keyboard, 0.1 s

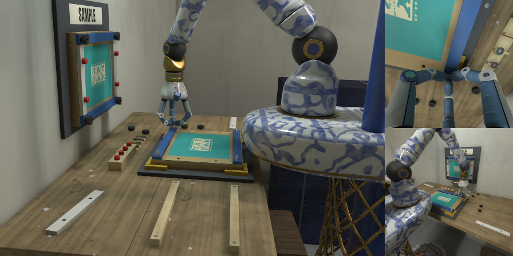R -55 328 1216, 0 100 0, -93 -1 36, 11, tips 0 -14 132, 12 6 133, -11 6 133. Base. Camera 384, 1 27 96, 100 -3 0

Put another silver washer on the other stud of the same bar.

> f3 w1 x11
